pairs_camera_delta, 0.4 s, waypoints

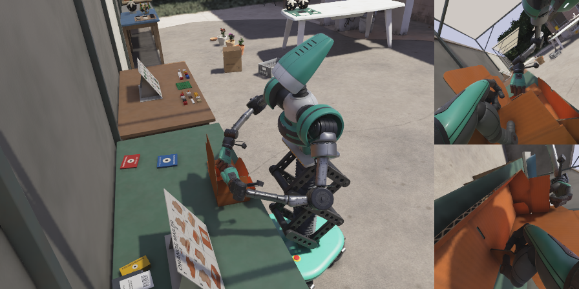R 10 151 1827, -52 79 33, 19 49 -85, 0, tips 16 34 107, 20 48 106, 6 45 63, -10 43 56, -22 42 50. L 68 167 1599, -8 36 93, 25 91 -34, 34, tips 16 -12 108, 16 -78 107, 6 -44 74, -10 -41 68, -21 -39 60. Base. Camera 1122, -8 -85 -53

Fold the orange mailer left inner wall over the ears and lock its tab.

R: position x=+2 y=+9 z=+5 rotation rx=+0.2 ry=+0.2 rz=-0.7 thumb thumb_x=+4 thumb_y=+16 thumb_z=-11 index index_x=+4 index_y=-18 index_z=-15 ring ring_x=+0 ring_y=+0 ring_z=+0 little little_x=+0 little_y=+0 little_z=+0 | L: position x=-9 y=-12 z=+39 rotation rx=-4.6 ry=+1.0 rz=-1.2 grip=-5 thumb thumb_x=+1 thumb_y=-5 thumb_z=-1 middle middle_x=+1 middle_y=+0 middle_z=+0 ring ring_x=+0 ring_y=+1 ring_z=-1 little little_x=+0 little_y=+1 little_z=+0 | base forward=+0 left=+0 turn_left=+0.0
